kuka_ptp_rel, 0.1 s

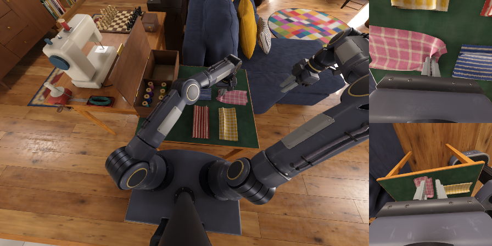R joints 25 30 0 63 -7 83 -110, 503 -442 183, 1 21 -98, -100 7 0, 26. L joints -32 89 17 22 -32 80 43, 577 -186 14, 0 -5 -100, -1 100 -5, 2. Torso joints 404. Base. Head 6 64. Camera 34 4 656, 43 5 -90, 10 -99 0

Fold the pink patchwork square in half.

L: PTP_REL {A1 0.13, A2 -0.75, A3 -0.04, A4 1.37, A5 -0.06, A6 -0.77, A7 0.41}
L: GRIP(2.8)
